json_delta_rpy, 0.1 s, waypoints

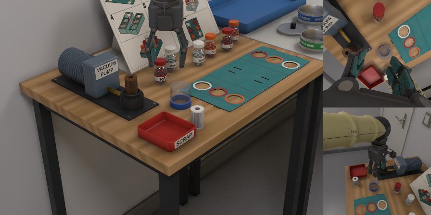R 877 -26 139, 0 0 -100, -74 -67 0, 63. Camera -9 778 697, 65 -57 -51, -67 -74 -3

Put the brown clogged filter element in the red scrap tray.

{"arm": {"position": {"x": 48.5, "y": 61.4, "z": -1.7}, "rotation": {"roll": 0.1, "pitch": -0.1, "yaw": -13.2}, "grip": 0.52}}
